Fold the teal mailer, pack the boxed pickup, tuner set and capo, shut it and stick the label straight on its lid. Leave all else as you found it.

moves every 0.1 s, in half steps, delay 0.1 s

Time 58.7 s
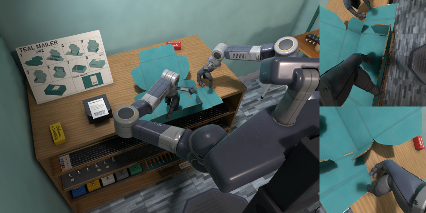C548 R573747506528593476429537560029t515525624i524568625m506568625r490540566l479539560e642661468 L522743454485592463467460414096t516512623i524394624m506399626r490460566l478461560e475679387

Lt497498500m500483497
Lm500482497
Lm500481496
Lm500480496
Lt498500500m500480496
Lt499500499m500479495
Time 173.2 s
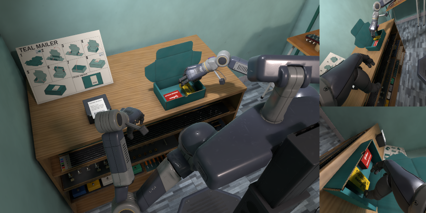C548 R545731498474588540409491460061t516507624i524583625m506584625r490540566l478539559e653701467 L481700395503600508463509407059t515490624i524416625m507416625r490460567l479462559e477710320

R500464498
hold
hold
R502500498
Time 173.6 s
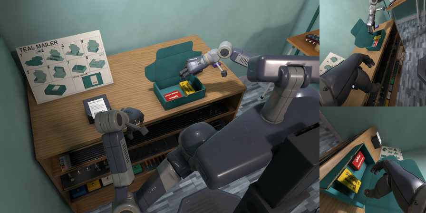C548 R545721498474588540409491460058t515510625i524583625m506583625r490540566l478539560e653696469 L481701395503600508463509407059t515490624i524416625m507416625r490460567l479462559e477710320

R517500507498508500500t500491500i500510500m500509501
R544502520496522499500t500483499i500518500m500518500
R562504531496534497500t500481499i500520499m500521500
R568504532496538497500t500486498e545490484
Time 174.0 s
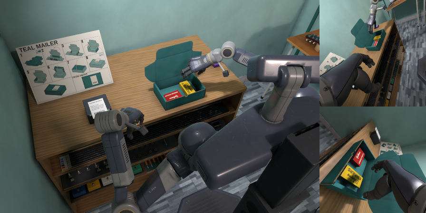C548 R549722500477589540406491467076t515502625i524593626m506592626r490540566l478539560e656696468 L481701395503600508463509407059t515490624i524416625m507416625r490460567l479462559e477710320

R568504532494538497500i500505499e543488484
R566506534494536497500e539490483
R566506534494536497500e533490485
R566504534494538497500e531492484
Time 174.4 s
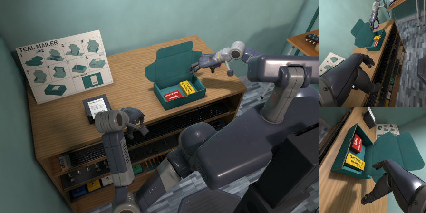C548 R566724509493591541400492499096t515488623i524605624m506606625r490540566l478539560e666694464 L481700395503600508463509407059t515490624i524416625m507416625r490460567l479462559e477710320

R566504534494538497500e526494486
R566504534496536497500e526490486
R566504534496536499500e522490487
R566504534494536499500e518492488
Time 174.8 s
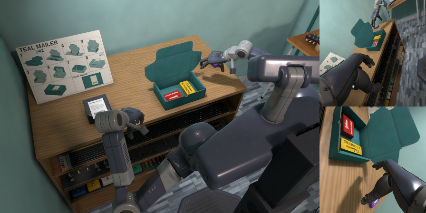C548 R581725517505592538404494528096t515488623i524605624m506606625r490540566l478539560e672692461 L481700395503600508463509407059t515490624i524416625m507416625r490460567l479462559e477710320

R557506539494538499500e509492495
R544506547496538499500
R526506558496536501500
R510508568496536501500
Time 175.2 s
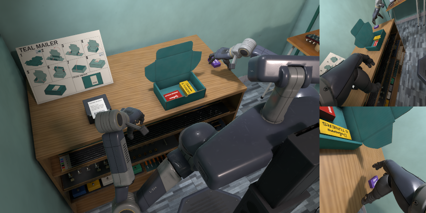C548 R592726527515594530416496554096t515488623i524605624m506606625r490540566l478539560e674690459 L482700395503600508463509407059t515490624i524416625m507416625r490460567l479462559e477710320

R502508573496536501500
R499506575496536501500e441488534
R499506575495538503500e439482532
R500506573495538503500
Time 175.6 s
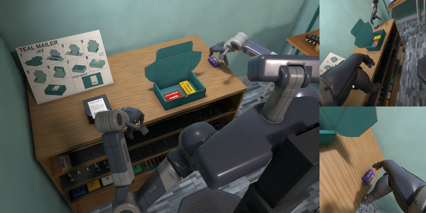C548 R593728543521596521435498576096t515488623i524605624m506606625r490540566l478539560e664689466 L481700395503600508463509407059t515490624i524416625m507416625r490460567l479462559e477710320

R499506575498536502500
R499508577498536502500
R500506557498528502500
R501500524
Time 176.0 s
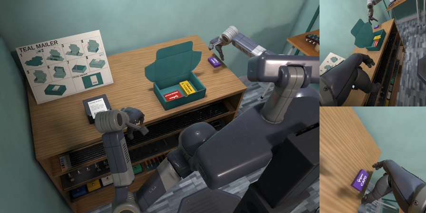C548 R593731560524597511458500591096t515488623i524605624m506606625r490540566l478539560e647686472 L481700395503600508464509407059t515490624i524416625m507416625r490460567l479462559e477710320

R501498504502502500500
hold
hold
hold
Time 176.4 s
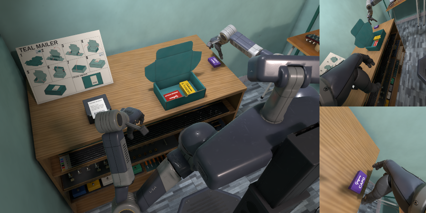C548 R593730561524597510461500592096t515488623i524605624m506606625r490540566l478539560e643686473 L481700395503600508463509407059t515490624i524416625m507416625r490460567l479462559e477710320

hold
R500500498
hold
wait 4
R500504498
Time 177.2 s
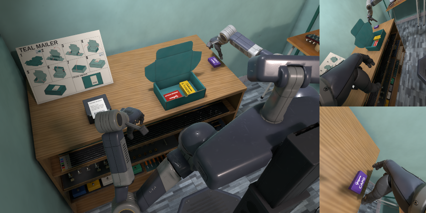C548 R593731561524597510461500592096t515488623i524605624m506606625r490540566l478539560e642686473 L481700395503600508463509407059t515490624i524416625m507416625r490460567l479462559e477710320

R501528496
R503552496500498500500
R502556498
R502548500e497518495
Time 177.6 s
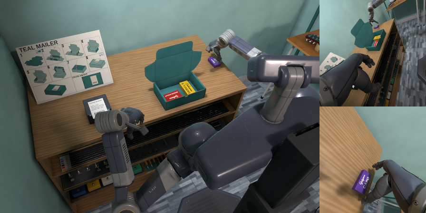C548 R592737561524597510460500592096t515488623i524605624m506606625r490540566l478539560e643689472 L481700395503600508463509407059t515490624i524416625m507416625r490460567l479462559e477710320

R500542498
R502538498
R502524498
hold
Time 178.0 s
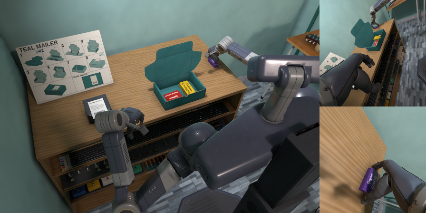C548 R593747561524597510460500592096t515488623i524605624m506606625r490540566l478539560e642693472 L481700395503600508463509407059t515490624i524416625m507416625r490460567l479462559e477710320

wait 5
R502496498
hold
hold
hold
hold
Rt500510502i500495501m500495500
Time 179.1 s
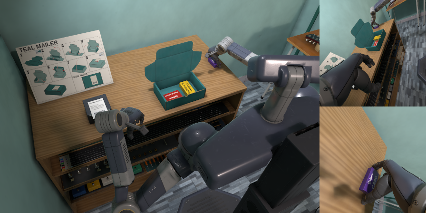C548 R593748561524597510460500592096t515488623i524605624m506606625r490540566l478539560e642694472 L481700395503600508463509407059t515490624i524416625m507416625r490460567l479462559e477710320

hold
Rt500508501i500496500m500495500
Rt500504500i500504499m500495500
Rt500498500i500507498m500495500
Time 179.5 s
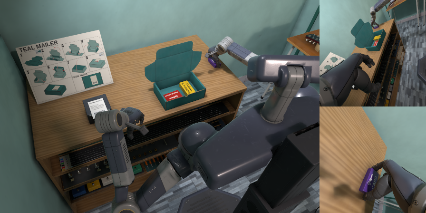C548 R593748561524597510460500592087t515497625i524597627m506601625r490540566l478539560e642694472 L481700395503600508463509407059t515490624i524416625m507416625r490460567l479462559e477710320

Rm500495500
Rm500495500
Rm501495500
Rt500499500m501495500
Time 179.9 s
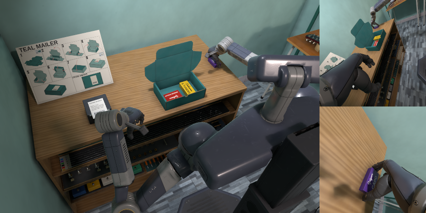C548 R593748561524597510460500592088t515495625i524602625m506594625r490540566l478539560e642694472 L481700395503600508463509407059t515490624i524416625m507416625r490460567l479462559e477710320

Rm500495500
Rm500495500
Rt500499500m500495500
Rt500504501i500499500m500499500
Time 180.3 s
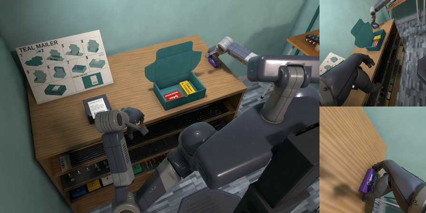C548 R593748561524597510460500592087t515494625i524602625m506589625r490540566l478539560e642694472 L481700395503600508463509407059t515490624i524416625m507416625r490460567l479462559e477710320

Rt500513502i500496501m500496499r500500498l501500498
Rt500521503i500493502m500492499r500500497
Rt500520502i500495501m500489499r500500497l501500497
Rt500517501m500487498r500500497
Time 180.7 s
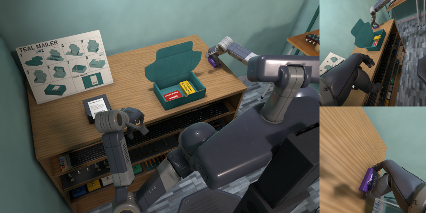C548 R593748561524597510460500592080t515498626i523596627m506590625r490540564l479539558e642694472 L481700395503600508463509407059t515490624i524416625m507416625r490460567l479462559e477710320

Rt499515501m500486498r500500497l501500498
Rr500500497l501501498
Rr500500497l500500498
Rl500500498
R500480498r500501497l500500498
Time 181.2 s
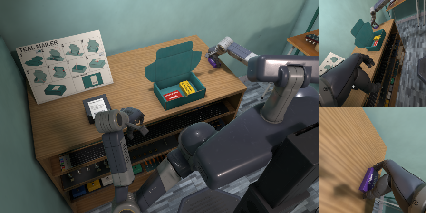C548 R593748561524597511460500592077t516500626i523594627m507590625r490540560l479540554e642694472 L481700395503600508463509407059t515490624i524416625m507416625r490460567l479462559e477710320

R500444498
R499422490500496500500
R498424475500492500500r500501499l500501499e524464499
R492440456500484500500
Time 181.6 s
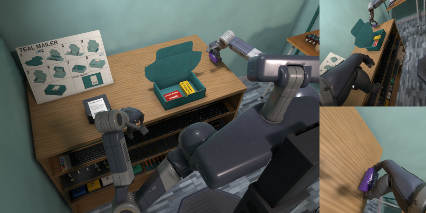C548 R592736560524597511458500591077t516500626i523594627m507590625r490541557l479540552e643690472 L481700395503600508463509407059t515490624i524416625m507416625r490460567l479462559e477710320

R487460435500474500500
R483476421500466500500r499501499l500501499
R480484414498464500500
R478488412498464502500e545508482
